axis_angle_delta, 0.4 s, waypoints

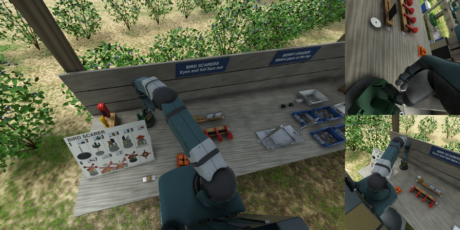R 594 231 136, 2 29 -96, -70 -68 -22, 14, tips 15 27 124, 21 57 126, 4 57 125. Base. Camera 14 160 852, 59 -11 -80, -17 -98 0

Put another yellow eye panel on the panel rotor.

position: -0.9 -3.1 3.1; rotation: -0.03 -0.16 -0.99 3.3; gripper: 1.4; thumb: 0.0 0.0 0.0; index: 0.0 0.0 0.0; middle: 0.0 0.0 0.0
